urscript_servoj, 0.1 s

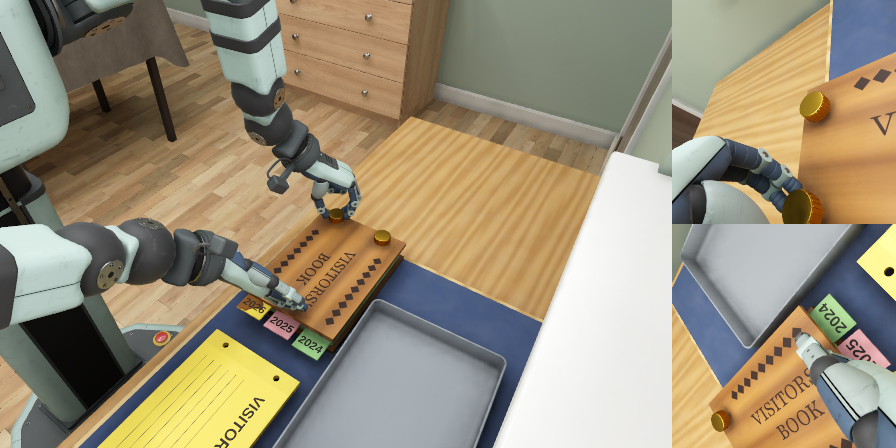R joints 92 8 59 106 7 28 79, 435 178 146, 19 98 -3, 33 -9 -94, 26, tips 47 87 62, 22 121 81, 4 129 85, -15 121 82. L joints 122 -1 -12 131 15 37 46, 393 340 72, -1 -2 -100, -73 -68 1, 20, tips 12 -25 104, 20 -59 105, 5 -57 105, -8 -34 51. Torso joints 732. Base. Camera 717 -154 595, -40 61 -68, 84 55 1
servoj([1.6066, 0.1462, 1.0222, 1.8437, 0.1281, 0.4893, 1.3785]) # right
rq_move(174) # right
set_thumb([0.047, 0.087, 0.062]) # right
set_index([0.022, 0.121, 0.081]) # right
set_middle([0.004, 0.129, 0.085]) # right
set_ring([-0.015, 0.121, 0.082]) # right
servoj([2.1249, -0.0101, -0.2090, 2.2918, 0.2549, 0.6467, 0.8044]) # left
rq_move(191) # left
set_thumb([0.012, -0.025, 0.104]) # left
set_index([0.020, -0.059, 0.105]) # left
set_middle([0.005, -0.057, 0.105]) # left
set_ring([-0.008, -0.034, 0.051]) # left
set_torso([0.732])
set_base([0.000, 0.000, 0.0000])

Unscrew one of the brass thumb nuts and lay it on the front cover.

servoj([1.5987, 0.1458, 1.0177, 1.8374, 0.1225, 0.4824, 1.3742]) # right
rq_move(164) # right
set_index([0.022, 0.122, 0.080]) # right
set_middle([0.000, 0.135, 0.077]) # right
servoj([2.1155, -0.1104, -0.1135, 2.2272, 0.4533, 0.3502, 1.2665]) # left
rq_move(238) # left
set_thumb([0.014, -0.036, 0.101]) # left
set_index([0.019, -0.052, 0.103]) # left
set_middle([0.005, -0.048, 0.102]) # left
set_ring([-0.008, -0.034, 0.049]) # left
